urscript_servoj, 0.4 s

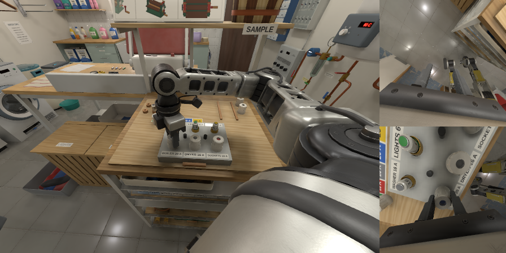R joints 78 54 -74 121 87 -99 165, 371 -203 79, 0 0 -100, -99 17 0, 36. L joints 115 53 -104 121 -74 88 -132, 363 191 143, 0 0 -100, -32 -95 0, 50. Torso joints 412. Base. Head -40 41. Camera 104 -54 403, 57 -48 -66, -64 -76 0
servoj([1.3599, 0.9511, -1.2833, 2.1163, 1.5261, -1.7323, 2.8858]) # right
rq_move(171) # right
servoj([2.0141, 0.9175, -1.8118, 2.1097, -1.2830, 1.5365, -2.3104]) # left
rq_move(138) # left
set_torso([0.412])
set_base([0.000, 0.000, 0.0000])
set_head([-0.7010, 0.7220])

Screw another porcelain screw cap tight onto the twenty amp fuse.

servoj([1.3595, 0.9508, -1.2835, 2.1184, 1.5262, -1.7316, 2.8879]) # right
rq_move(143) # right
set_base([0.000, 0.000, 0.0003])
